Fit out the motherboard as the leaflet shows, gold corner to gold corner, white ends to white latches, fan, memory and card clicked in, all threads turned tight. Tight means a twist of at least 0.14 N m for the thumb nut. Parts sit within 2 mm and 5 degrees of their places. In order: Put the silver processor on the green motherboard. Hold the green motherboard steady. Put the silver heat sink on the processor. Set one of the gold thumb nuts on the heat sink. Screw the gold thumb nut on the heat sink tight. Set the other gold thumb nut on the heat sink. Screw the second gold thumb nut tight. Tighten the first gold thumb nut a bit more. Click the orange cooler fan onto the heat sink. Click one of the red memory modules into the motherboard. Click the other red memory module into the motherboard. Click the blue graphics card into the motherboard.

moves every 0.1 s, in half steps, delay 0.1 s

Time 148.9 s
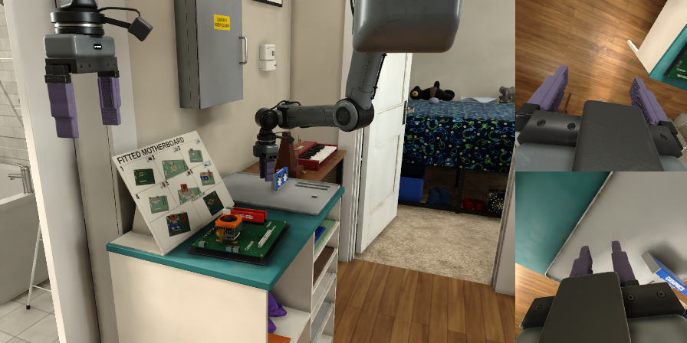C517 R509612608500600500453500588032e572545560 L443529401500600500522500598094e499441358

R532500601500456500500e511470583
R533498604502456501500
R536498602502456501500
R533502597500458500500
R528504589500460500500
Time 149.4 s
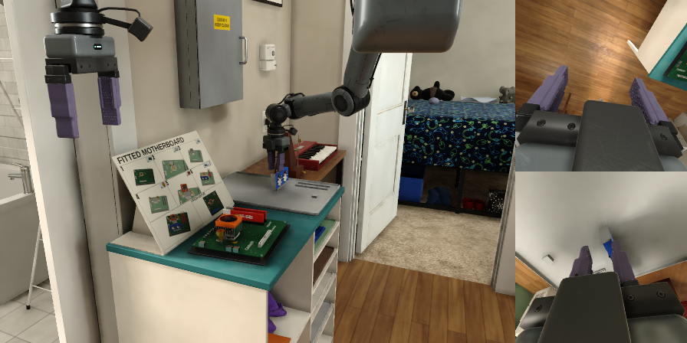C517 R519612639500600500418500557032e575533589 L443529401500600500522500598094e499441358

R521508570500468500500
R516512547502480501500
R510510522502490501500
hold
hold
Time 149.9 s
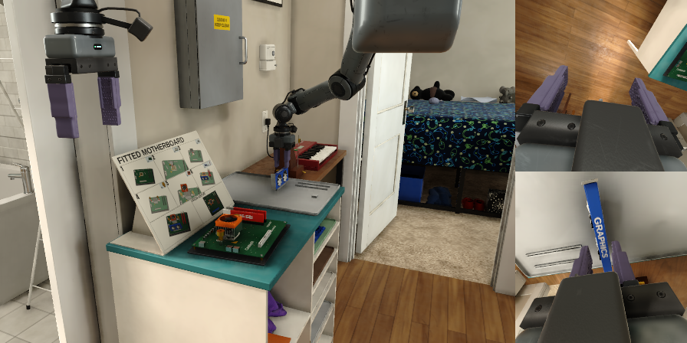C517 R524615653500600500408500538032e574526598 L443529401500600500522500598094e499441358

hold
R496506488
R492514479
R493526483
R498532493
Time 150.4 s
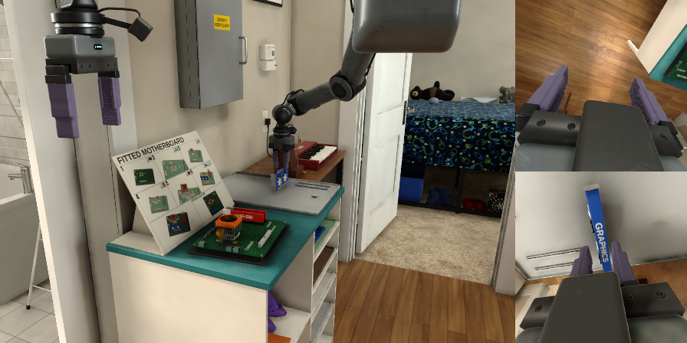C517 R523617650500600500408500539032e574527596 L443529401500600500522500598094e499441358

R500530500
R500526500
R498516499
R500506500
hold
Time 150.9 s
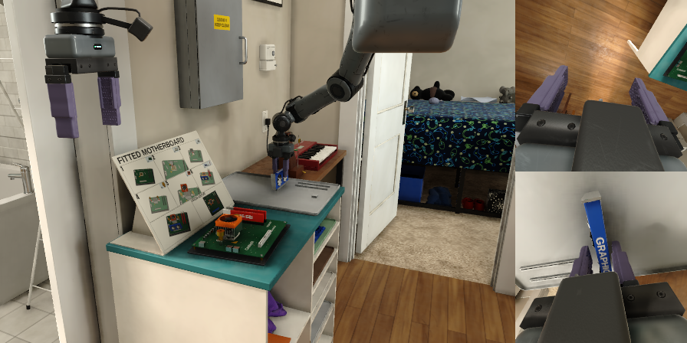C517 R522623650500600500408500539032e572527596 L443529401500600500522500598094e499441358

hold
R500500500500500500468
hold
hold
hold
hold
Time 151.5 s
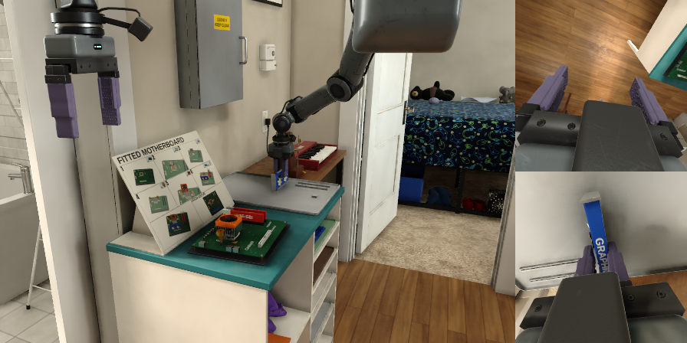C517 R523623650500600500408500539016e572527596 L443529401500600500522500598094e499441358

hold
R500490500
R498472499
R497448491
R495430475
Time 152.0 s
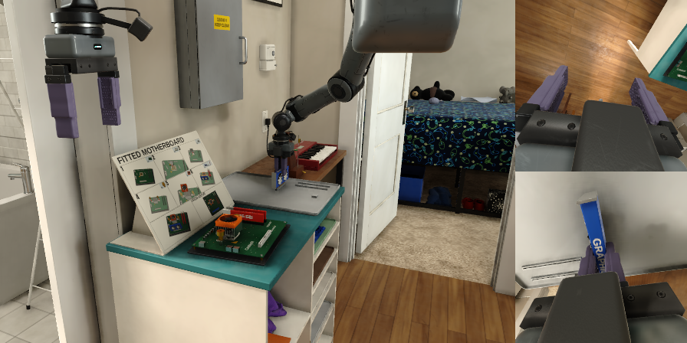C517 R522619649500600500408500539015e575528595 L443529401500600500522500598094e499441358

R495434450
R492454422498498499500e507536454
R485474417497498501500e480552420
R489490431e453558394
R493500443e453546400
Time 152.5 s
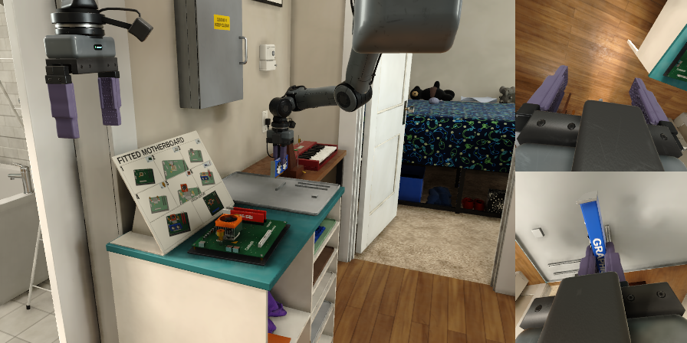C517 R520606633499600500407499538015e573539578 L444529401500600500522500598094e499441358

R496502448e467530422
R495500444501498498500e476522425
R489500423e481524403
R486502401e492522388
R487502393499498497500e514518393
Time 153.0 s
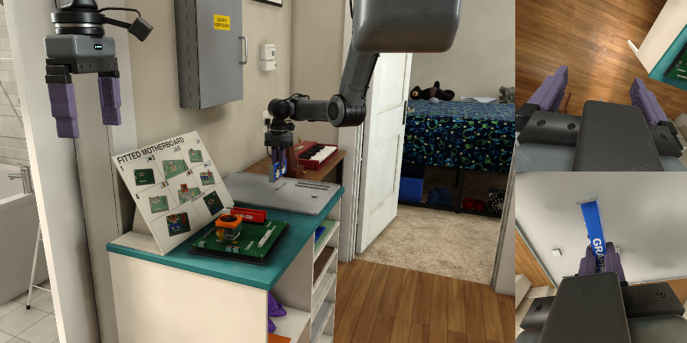C517 R519606618500600500407499537015e567545559 L443529401500600500522500598094e499441358

R488500395e533512406
R487500397500498500500e544506422
R486500394499498502500
R486500394499498502500
R486500396
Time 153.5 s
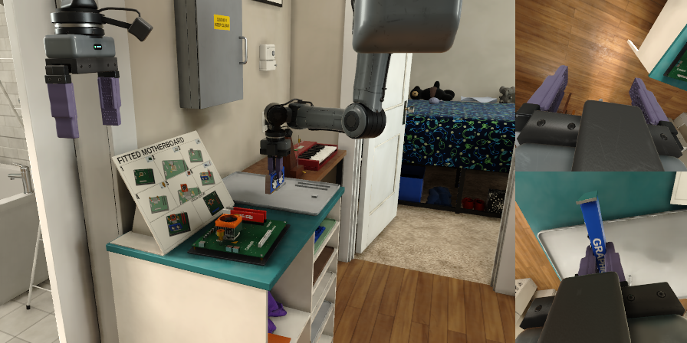C517 R515606585500600500406500535015e579548532 L443529401500600500522500598094e499441358

R487500397500498500500
R486500394498496499500
R486500394
R486500396
R487500397500498500500
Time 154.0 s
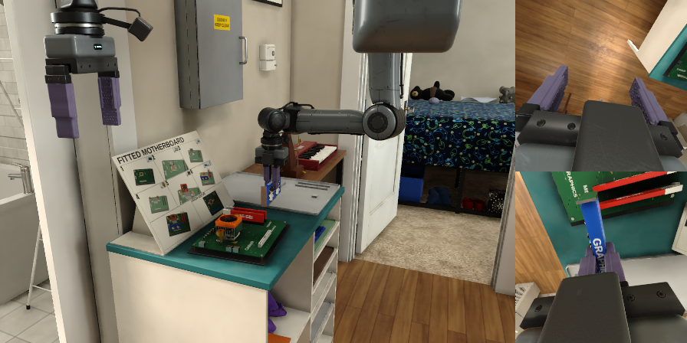C517 R511606555500600500406500533015e590547530 L443529401500600500522500598094e499441358

R486500396
R486500396497498501500
R486504401497496501500
R487514412
R488526427
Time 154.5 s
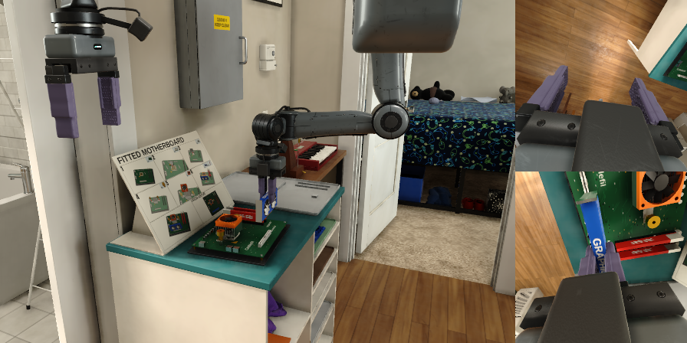C517 R508607527500600500405500531015e591547537 L443529401500600500522500598094e499441358

R492536453
R497538478
R500522494
R498506499500500500500
hold
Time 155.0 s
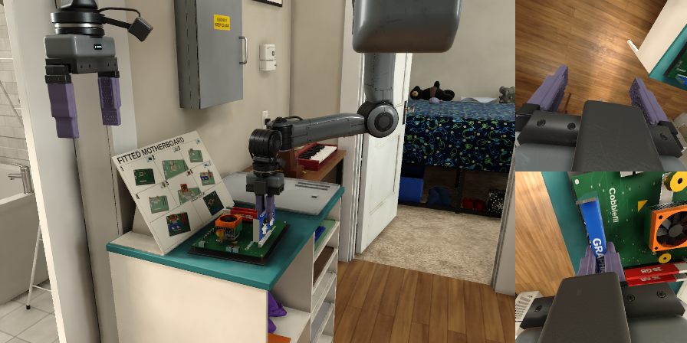C517 R507614518500600500405500531015e587548546 L443529401500600500522500598094e499441358

hold
hold
hold
R499504502
R501510504500498500500
R501512503
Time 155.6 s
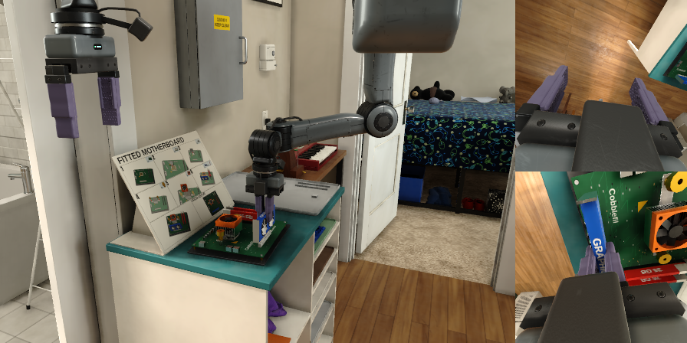C517 R507615518500600500405500531015e586547547 L443529401500600500522500598094e499441358

R500510500
hold
hold
R500512500
R500518500
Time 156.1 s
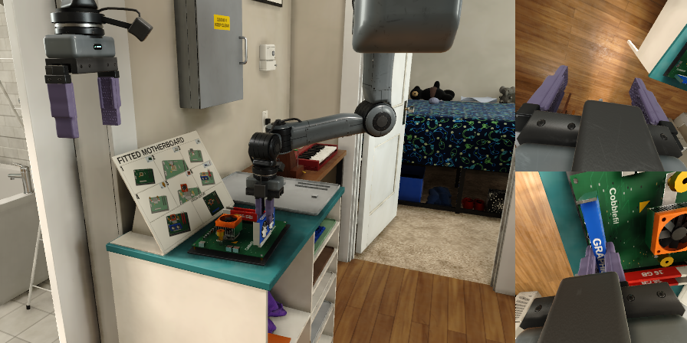C517 R507617518500600500405500530015e585547548 L443529401500600500522500598094e499441358

R500524500
R500528500
hold
hold
R502516501
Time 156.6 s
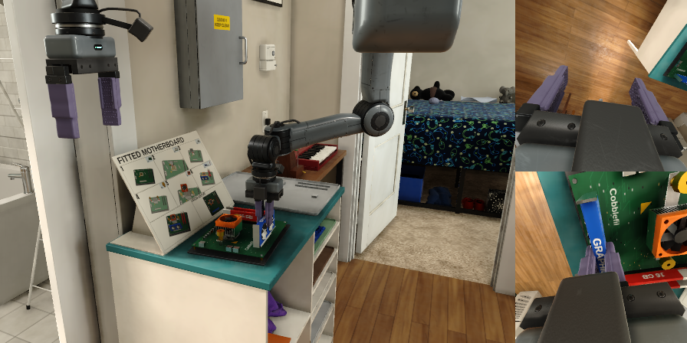C517 R507618518501600500405501530015e584547549 L443529401500600500522500598094e499441358

R501510503
R501502503
R501498503
R501496503
hold
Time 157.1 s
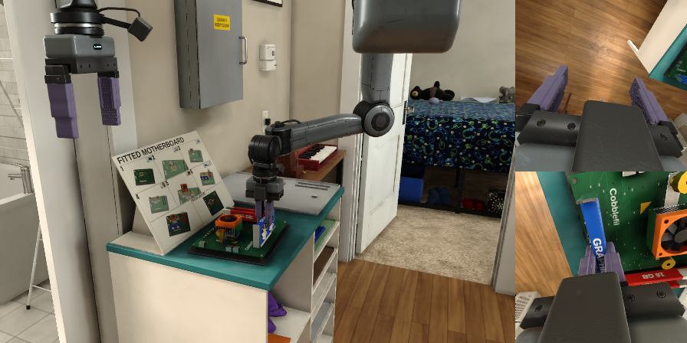C517 R507618518500600500405500530015e585548549 L443529401500600500522500598094e499441358

R499496502
hold
R499498502500500500540
R499498502500500500540
R499498502500500500540
R499498502500500500540
R499498502500500500540
R500498500500500500540
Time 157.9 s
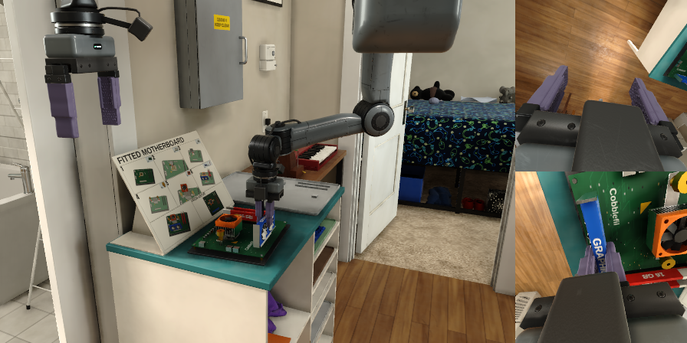C517 R507618518500600500405500530024e585547550 L443529401500600500522500598094e499441358

R503500499500500500540
R501500498500500500533
R500500500
hold
hold
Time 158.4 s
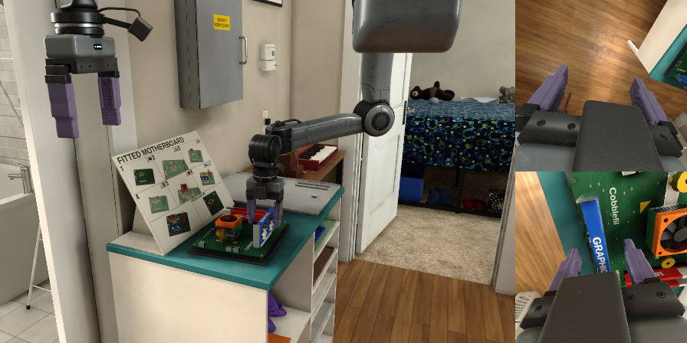C517 R507618518500600500405500530073e585547550 L443529401500600500522500598094e499441358

hold
hold
hold
Re514500490
hold
Re518498489
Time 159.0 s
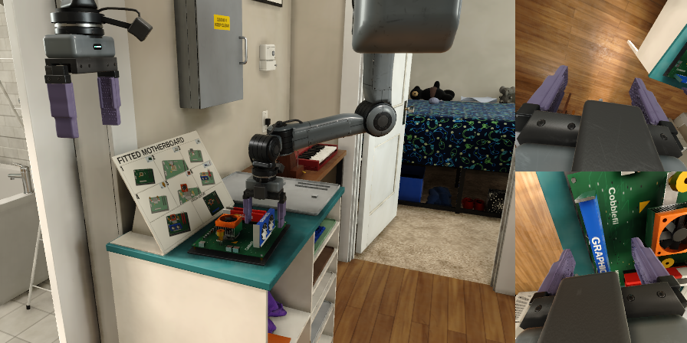C517 R507618518500600500405500530086e587547548 L444529401500600500522500598094e499441358

hold
Re518498491
R497494501
R503478499
R501460503
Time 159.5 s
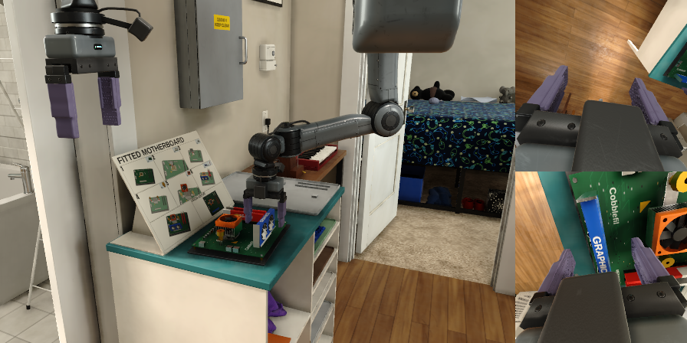C517 R507616518500600500405500530086e591547546 L443529401500600500522500598094e499441358

R504442508
R508434515
R519442533
R527454551
R534464562e544488474
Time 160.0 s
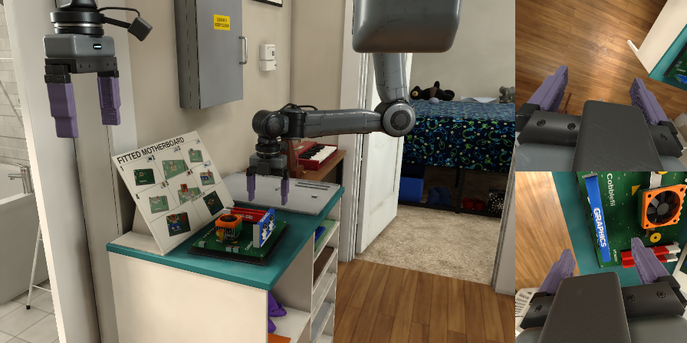C517 R511600525500600500405500530086e599546537 L443529401500600500522500598094e499441358

R536470564e540488473
R534474562e534488467
R530478556e523490468
R522484541e514492475
R515490526e507494485
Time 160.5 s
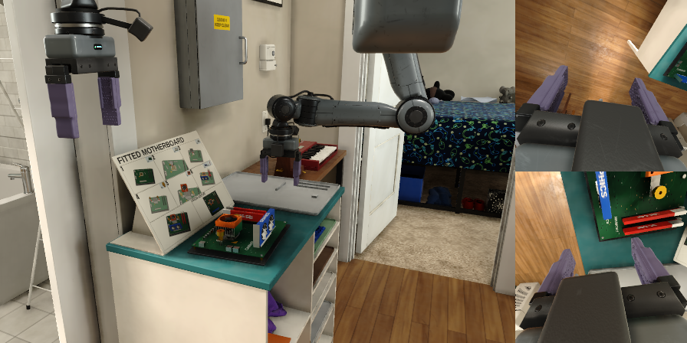C517 R519594540500600500405500530086e607543530 L443529401500600500522500598094e499441358

R506494513e503498497
hold
hold
hold
hold
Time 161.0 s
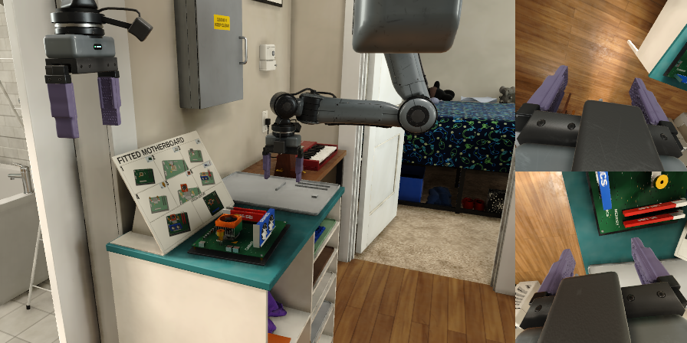C517 R520593543500600500405500530086e608542528 L443529401500600500522500598094e499441358

hold
hold
hold
hold
hold
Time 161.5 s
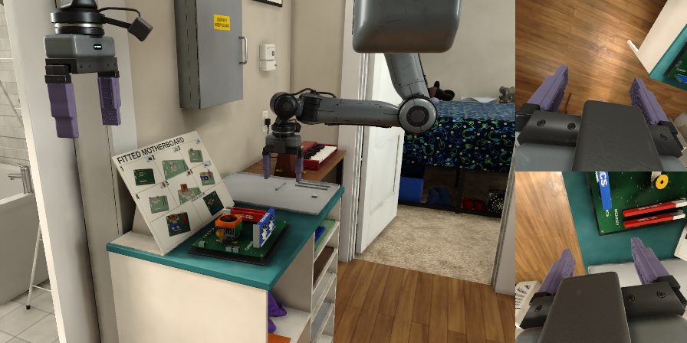C517 R520593543500600500405500530086e608542528 L443529401500600500522500598094e499441358

hold
hold
hold
hold
hold
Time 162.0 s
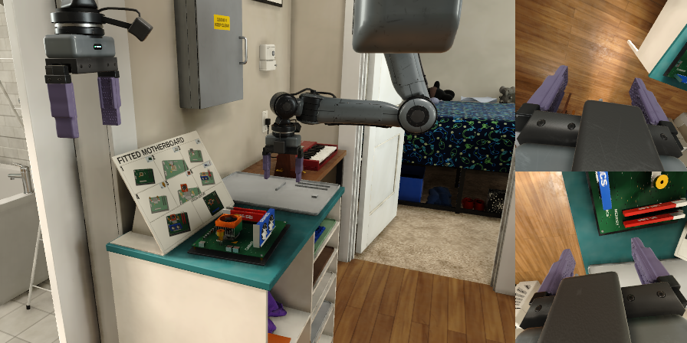C517 R520593543500600500405500530086e608542528 L443529401500600500522500598094e499441358

done
